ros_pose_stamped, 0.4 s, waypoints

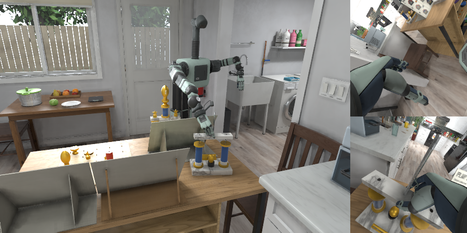R 706 -459 1004, 25 39 -89, 82 -57 -2, 23, tips 12 15 104, 13 63 105, 5 38 53, -8 36 47. L 218 400 1048, 0 1 -100, -77 64 0, 81, tips 13 10 103, 18 -89 104, 3 -90 105, -11 -90 102. Base. Camera 1448 -1294 1507, -74 58 -34, 61 79 1
right_pose: {position: {x: 0.7061, y: -0.4589, z: 1.0044}, orientation: {x: -0.863, y: -0.448, z: -0.204, w: 0.118}}
right_gripper: {position: 0.0227}
right_thumb: {thumb_x: 0.0125, thumb_y: 0.0149, thumb_z: 0.1044}
right_index: {index_x: 0.0126, index_y: 0.0627, index_z: 0.1052}
right_middle: {middle_x: 0.0053, middle_y: 0.0376, middle_z: 0.0531}
right_ring: {ring_x: -0.0085, ring_y: 0.0358, ring_z: 0.0466}
left_pose: {position: {x: 0.2179, y: 0.4000, z: 1.0480}, orientation: {x: -0.426, y: 0.905, z: 0.004, w: 0.004}}
left_gripper: {position: 0.0806}
left_thumb: {thumb_x: 0.0126, thumb_y: 0.0103, thumb_z: 0.1033}
left_index: {index_x: 0.0177, index_y: -0.0890, index_z: 0.1043}
left_middle: {middle_x: 0.0034, middle_y: -0.0895, middle_z: 0.1053}
left_ring: {ring_x: -0.0105, ring_y: -0.0901, ring_z: 0.1021}
base: {forward: 0.0000, left: 0.0000, turn_left: 0.000}

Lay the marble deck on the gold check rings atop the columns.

right_pose: {position: {x: 0.7051, y: -0.4595, z: 0.9950}, orientation: {x: -0.861, y: -0.448, z: -0.209, w: 0.118}}
right_gripper: {position: 0.0076}
right_thumb: {thumb_x: 0.0166, thumb_y: 0.0491, thumb_z: 0.0923}
right_index: {index_x: 0.0181, index_y: 0.0284, index_z: 0.0912}
right_middle: {middle_x: 0.0054, middle_y: 0.0376, middle_z: 0.0530}
right_ring: {ring_x: -0.0084, ring_y: 0.0359, ring_z: 0.0465}
left_pose: {position: {x: 0.2179, y: 0.4003, z: 1.0479}, orientation: {x: -0.426, y: 0.905, z: 0.003, w: 0.004}}
base: {forward: -0.0001, left: -0.0002, turn_left: 0.000}
